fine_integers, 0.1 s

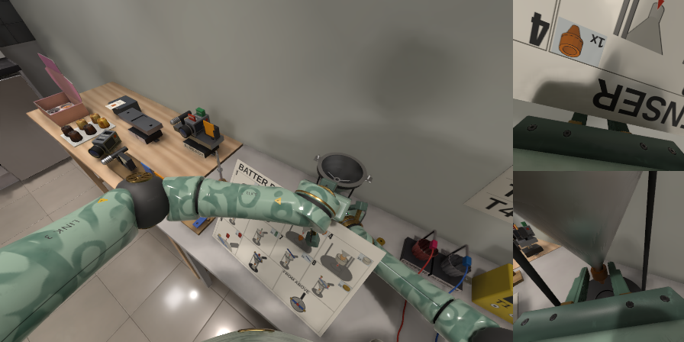R 540 -261 937, 97 15 -18, 16 -99 1, 34. L 433 -190 1092, 62 -44 -65, 56 83 -3, 28. Base. Head 0 47. Camera 104 0 1536, 68 0 -73, -1 -100 0
54007,-26111,93671,-23319,-1964,-19513,3430,43298,-19006,109187,6601,22017,-3446,2767,0,0,0,-52,8213

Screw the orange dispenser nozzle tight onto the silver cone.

54156,-26120,93726,-22654,-3248,-18964,2666,43317,-19084,109166,6602,22018,-3436,2767,13,8,-2,-47,8213
